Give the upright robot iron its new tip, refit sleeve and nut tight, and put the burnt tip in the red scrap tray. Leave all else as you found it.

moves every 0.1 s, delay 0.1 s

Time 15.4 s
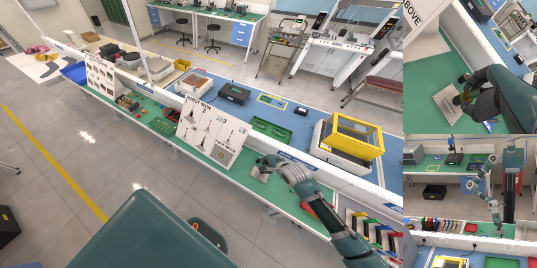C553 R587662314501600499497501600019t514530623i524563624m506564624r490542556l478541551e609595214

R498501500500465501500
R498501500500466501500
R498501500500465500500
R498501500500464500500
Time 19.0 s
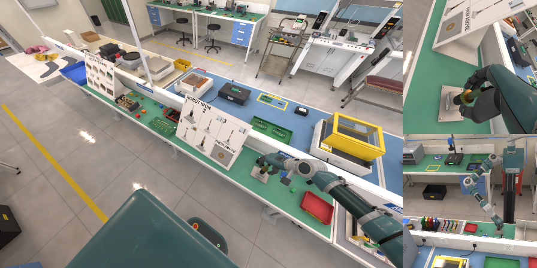C553 R587662314500600499458501591032t515524625i524570626m506570625r490541565l478539558e613586218

R496500500501535500500r500499501e484534478
R498499501501538500500e473545481
R499499501500545500500e463551486
R500500499499551499500
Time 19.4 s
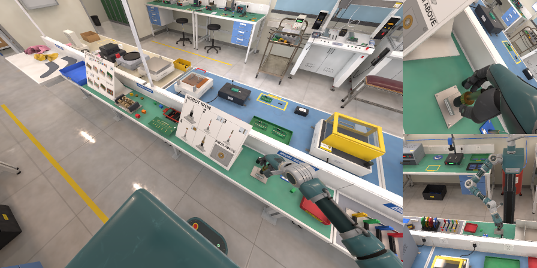C553 R586663314499600500523500597032t515524625i524570626m506570625r490540566l479539559e603603211

R500500500499555499500
R500499501500557499500
R500500500500557499500
R499500499499557500500e458523538
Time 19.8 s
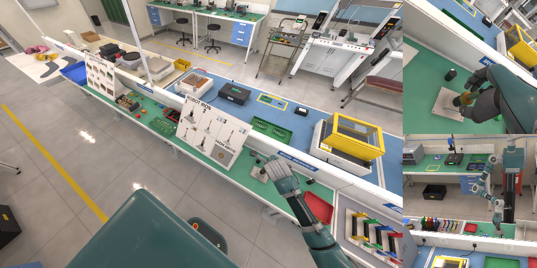C553 R587663314499600501587500549032t515524625i524570626m506570625r490540566l479539559e586619218

R498500499498557500500
R498500499498548499500e470505542
R496500499498527499500
hold
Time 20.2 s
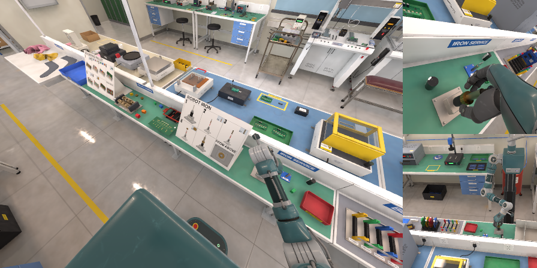C553 R587662313500600501600500497032t515524625i524570626m506570625r490540566l479539559e574622231

hold
hold
Rt500505500i500494500m500495500
R498500500500500500500t500506500
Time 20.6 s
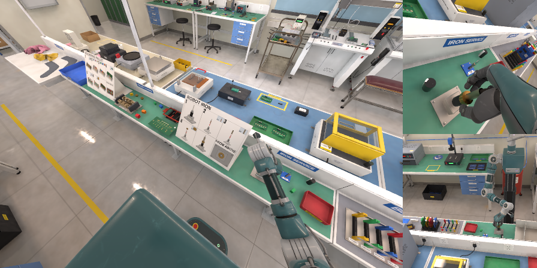C553 R587662313500600500600500496027t515526625i524568626m506568626r490540566l479539559e573622232

Rt500506500i500494500m500495500
Rt500502499i500498499m500499499
Rt500507498i500496499m500497499r500500499l500500499
Rt501514496i499493498m500494498r500500497l500500498
Rt501519494i499491497m500492497l501500497
Rr500500497
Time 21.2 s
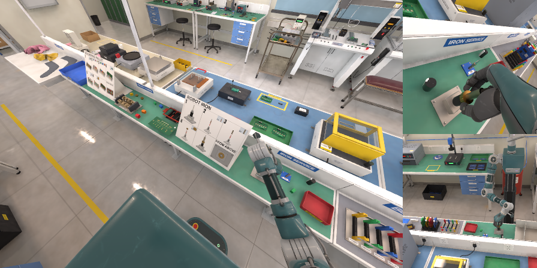C553 R587663313500600500600500496021t515528624i524564625m506565625r490540563l479539557e573622232

R499499500500492500500i499491498m500492497r500500497l501501497
R500499500500470500500
R500499499500451500500r500500497l500500498e538489463
R499499499501444500500r500501497l500500498
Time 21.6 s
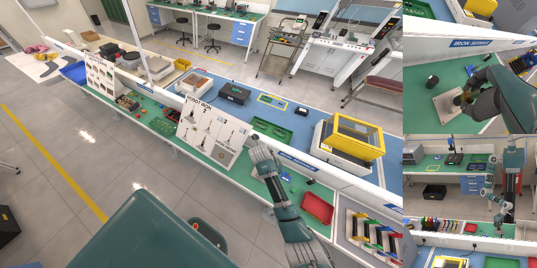C553 R587662313500600499594500535020t516529624i524563626m506565625r490540560l479540554e582620223

R499500499501443500500e544475463
R499500500501443500500
R499500500500444500500i498492497r500501498l500501498
R498500500500446501500e537461489
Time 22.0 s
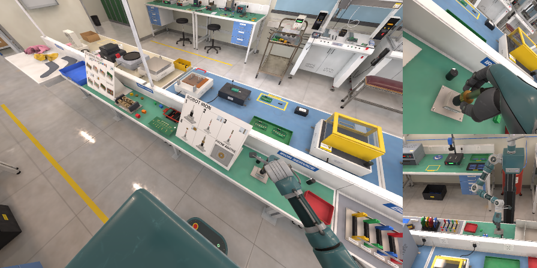C553 R587662314501600499538501593020t516529624i524563626m506564625r490541558l479540553e599608212

R497500500501449501500e539452502
R498500499501456501500r500501499l500501499e535449512
R500500499500462501500e524458517
R500500499500465501500
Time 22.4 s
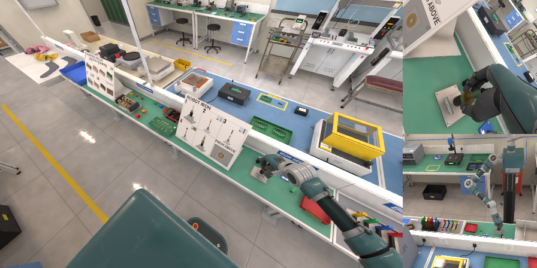C553 R586662314500600499479501598020t516529624i524563625m506565625r490542556l478541551e612590216

R500500500500466500500
R500500500500465500500
R500500500500464501500
R499500500500459501500
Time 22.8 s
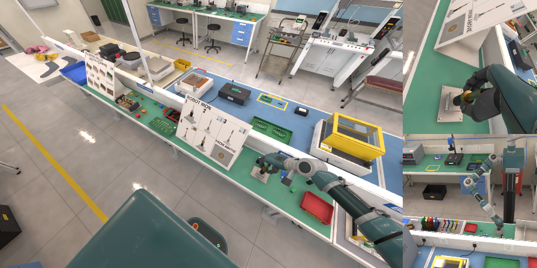C553 R587662314501600499434501575020t516529624i524563625m506565625r490542556l478541551e612587223

R499500500500451500500
R499500501500445500500e482500550
R499500501500443500500
R498499500500443500500
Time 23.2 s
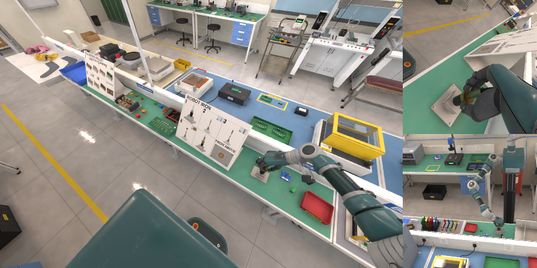C553 R587662314500600501400500502020t516529624i524564625m506564625r490542556l478541551e605588241

R498499500499443500500e469490555
R498500499499443499500
R498499499499442499500e469487543
R499499499499442499500
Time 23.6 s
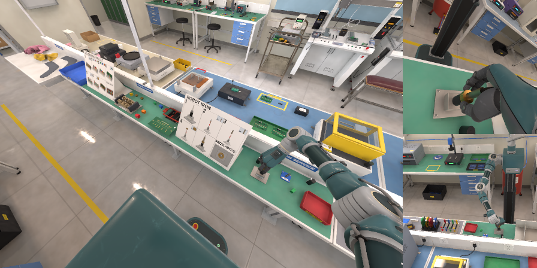C553 R587662313500600501424500434020t516529624i524564625m506564625r490542556l478541551e593584260

R499499499499443499500
R499499499499458499500t499517495r499501499
R499499499499480499500
Rt498514496i498492498m500494498
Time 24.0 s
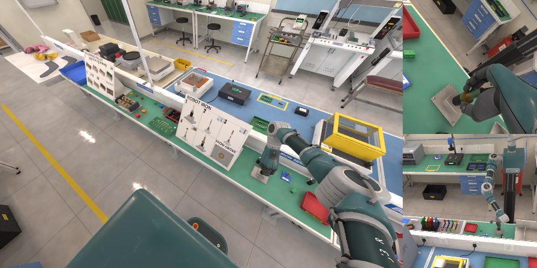C553 R587662313500600500485500401020t516529624i524564625m506564625r490543556l478541551e589581266

Rt498512497i499494498m500495498
Rt499512497
hold
Rt500509498i499496499m500496499
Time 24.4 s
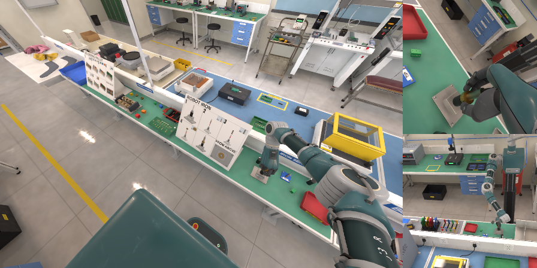C553 R587662313500600500485500401021t515528624i524563625m506565625r490543556l478541551e589581266

R498500499500501500500t500503500i500499500m500499500
R498500499500507500500t500499500i500501500m500501500
R498500499500527500500t500499500i500501500m500501500e501503497
R498500499500546500500t500498500i500502500m500502500
